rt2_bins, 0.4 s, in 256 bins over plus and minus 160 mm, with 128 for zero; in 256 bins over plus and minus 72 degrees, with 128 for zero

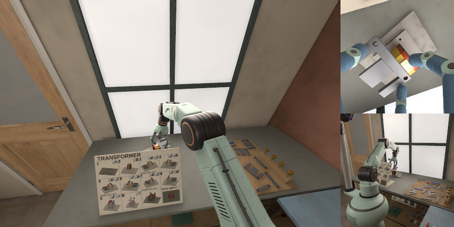R 606 201 159, -7 19 -98, 71 70 9, 72, tips 0 -56 146, 24 14 143, -38 31 147. Base. Camera 57 199 734, 84 -11 -53, -13 -99 0

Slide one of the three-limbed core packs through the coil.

0 130 199 115 128 128 134 152 128 128 128 128 128 128 128 128 128 128 128 128
